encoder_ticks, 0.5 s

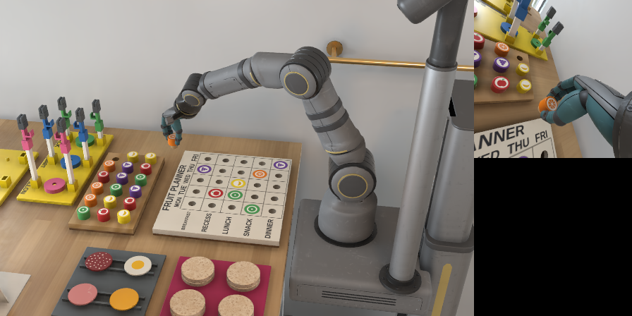R joints -2 20 -25 102 -16 27 38, 526 -192 93, 1 0 -100, 72 -70 1, 23, tips 13 22 104, 20 58 105, 5 58 105. Torso joints 506. Base. Camera 122 1179 984, 14 -82 -56, -99 -16 -1
2020,2273,1768,3203,1869,2356,2480,23,13,22,104,20,58,105,5,58,105,506,0,0,2048

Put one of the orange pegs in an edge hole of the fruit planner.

2008,1982,1679,3529,1658,2301,2545,9,14,35,100,19,52,104,5,52,103,506,0,0,2048
